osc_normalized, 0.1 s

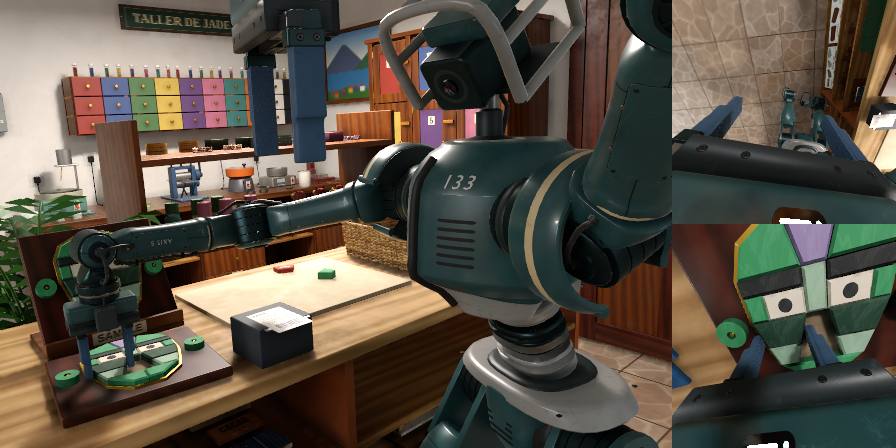R 595 -305 40, 0 0 -100, -97 -23 0, 57. L 408 253 423, 0 0 -100, 0 -100 0, 110. Base. Camera 522 657 438, -35 -92 -19, -93 36 -5

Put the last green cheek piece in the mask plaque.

[0.000, 0.000, 0.000, 0.000, 0.000, 0.000, -0.32, 0.000, 0.000, 0.000, 0.000, 0.000, 0.000, -1.00, 0.000, 0.000, 0.000]
